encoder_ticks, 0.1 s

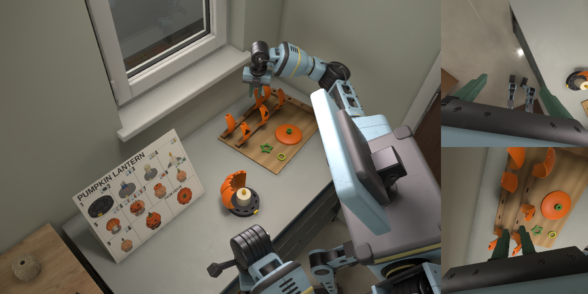R joints 111 95 -62 91 -90 106 -80, 374 -635 210, 3 -2 -100, -97 24 -3, 22. L joints 151 37 -95 96 -65 100 -119, 494 179 307, 0 0 -100, 0 -100 0, 110. Torso joints 340. Base. Camera 574 527 1262, -3 -64 -77, -100 5 -1
3313,3125,1341,3084,1028,3253,1142,22,3769,2468,968,3146,1309,3186,692,110,340,0,0,2048

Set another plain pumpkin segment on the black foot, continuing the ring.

3297,3122,1357,2959,989,3247,1191,22,3769,2468,968,3145,1309,3186,692,110,340,0,0,2048
